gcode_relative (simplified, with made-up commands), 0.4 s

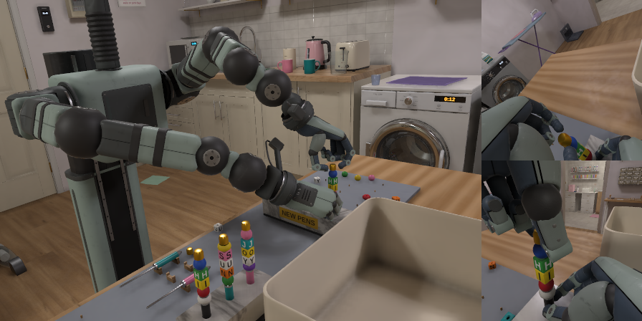R 663 92 67, -6 74 -67, 100 8 0, 1, tips 12 29 104, 14 48 105, 5 37 54, -8 36 48. L 661 105 141, 22 -13 -97, -50 -87 1, 12, tips 14 -21 90, 14 -56 91, 5 -36 62, -8 -34 55. Base. Camera 1002 -510 410, -66 68 -32, 74 67 -8

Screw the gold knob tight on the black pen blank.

T1 G91 G1 X0.0 Y0.0 Z0.0 A0.0 B0.0 C0.0 S0.0
T1 M100 (thumb) -0.1 1.2 -0.8
T1 M100 (index) -0.1 -1.3 -0.5
T1 M100 (middle) 0.0 -1.0 1.3
T1 M100 (ring) 0.0 -0.2 1.3
T2 G91 G1 X1.1 Y0.9 Z0.5 A0.0 B0.0 C0.0 S5.3
T2 M100 (thumb) 1.0 -4.8 -0.3
T2 M100 (index) 1.2 3.9 1.1
